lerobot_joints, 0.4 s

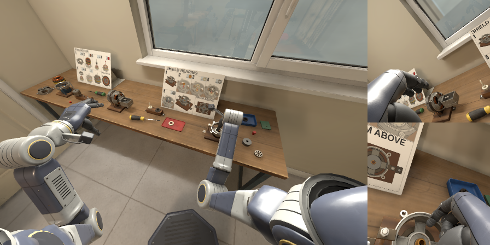R joints -30 30 49 98 -26 -79 22, 546 -287 88, 15 16 -98, 71 -70 -1, 25, tips 15 19 124, 14 75 125, 7 44 66, -10 41 59, -22 40 54. L joints 46 27 -21 127 34 -82 -7, 497 282 285, 54 -5 -84, -83 8 -55, 96, tips 15 12 123, 21 -106 124, 4 -106 125, -13 -107 122, -28 -104 102. Torso joints 581. Base. Camera 111 -10 641, 66 -9 -74, -14 -99 0
{"right_j1.pos": -29.8, "right_j2.pos": 30.5, "right_j3.pos": 48.6, "right_j4.pos": 98.2, "right_j5.pos": -26.3, "right_j6.pos": -78.5, "right_j7.pos": 22.0, "right_grip.pos": 26, "right_thumb_x.pos": 14.9, "right_thumb_y.pos": 19.0, "right_thumb_z.pos": 124.1, "right_index_x.pos": 14.5, "right_index_y.pos": 75.1, "right_index_z.pos": 125.0, "right_middle_x.pos": 6.8, "right_middle_y.pos": 43.8, "right_middle_z.pos": 65.7, "right_ring_x.pos": -10.0, "right_ring_y.pos": 41.4, "right_ring_z.pos": 59.0, "right_little_x.pos": -21.8, "right_little_y.pos": 40.4, "right_little_z.pos": 53.9, "left_j1.pos": 45.5, "left_j2.pos": 27.4, "left_j3.pos": -21.0, "left_j4.pos": 126.6, "left_j5.pos": 33.6, "left_j6.pos": -81.6, "left_j7.pos": -7.2, "left_grip.pos": 100, "left_thumb_x.pos": 15.0, "left_thumb_y.pos": 12.0, "left_thumb_z.pos": 123.1, "left_index_x.pos": 21.1, "left_index_y.pos": -105.7, "left_index_z.pos": 124.2, "left_middle_x.pos": 4.0, "left_middle_y.pos": -106.2, "left_middle_z.pos": 125.3, "left_ring_x.pos": -12.5, "left_ring_y.pos": -106.9, "left_ring_z.pos": 121.5, "left_little_x.pos": -28.1, "left_little_y.pos": -104.4, "left_little_z.pos": 102.2, "t1.pos": 580.7, "forward.pos": 0.0, "left.pos": 0.0, "turn_left.pos": 0.0}

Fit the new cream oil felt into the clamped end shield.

{"right_j1.pos": -33.3, "right_j2.pos": 31.0, "right_j3.pos": 49.9, "right_j4.pos": 100.1, "right_j5.pos": -15.9, "right_j6.pos": -75.9, "right_j7.pos": 24.8, "right_grip.pos": 28, "right_thumb_x.pos": 15.0, "right_thumb_y.pos": 17.0, "right_thumb_z.pos": 124.0, "right_index_x.pos": 14.5, "right_index_y.pos": 75.5, "right_index_z.pos": 125.1, "right_middle_x.pos": 6.4, "right_middle_y.pos": 43.7, "right_middle_z.pos": 73.6, "right_ring_x.pos": -9.9, "right_ring_y.pos": 40.9, "right_ring_z.pos": 64.2, "right_little_x.pos": -21.3, "right_little_y.pos": 39.4, "right_little_z.pos": 58.9, "left_j1.pos": 45.5, "left_j2.pos": 27.4, "left_j3.pos": -21.0, "left_j4.pos": 126.6, "left_j5.pos": 33.6, "left_j6.pos": -81.6, "left_j7.pos": -7.2, "left_grip.pos": 100, "left_thumb_x.pos": 15.0, "left_thumb_y.pos": 11.9, "left_thumb_z.pos": 123.1, "left_index_x.pos": 21.1, "left_index_y.pos": -105.6, "left_index_z.pos": 124.3, "left_middle_x.pos": 4.0, "left_middle_y.pos": -106.2, "left_middle_z.pos": 125.3, "left_ring_x.pos": -12.6, "left_ring_y.pos": -106.9, "left_ring_z.pos": 121.5, "left_little_x.pos": -28.2, "left_little_y.pos": -104.4, "left_little_z.pos": 102.2, "t1.pos": 580.7, "forward.pos": 0.0, "left.pos": 0.0, "turn_left.pos": 0.0}
